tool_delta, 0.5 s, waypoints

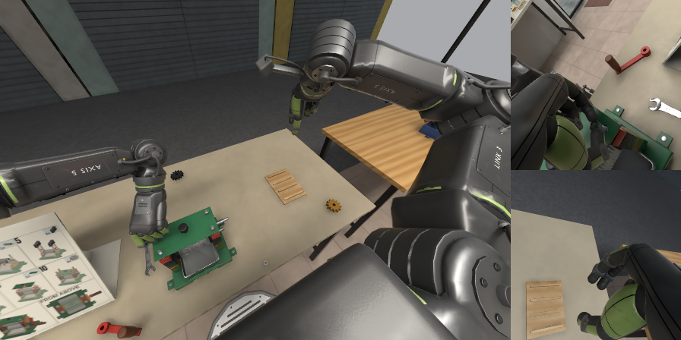R 111 266 422, -1 100 1, 12 -1 99, 38, tips 15 21 124, 23 74 125, 6 73 125, -10 40 66, -21 39 59. L -266 454 189, 0 100 0, 3 0 100, 2, tips 18 -34 106, 18 -58 108, 7 -44 65, -10 -42 57, -22 -42 52. Base. Head -28 47. Camera 1422, 0 73 68, 100 0 0

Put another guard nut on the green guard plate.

R500500500500500500499t500500500i500500500m500501500r500500500l500500500 L500499507500500512498t500497499i501505498m500500500r500501501l501501501 B500500500
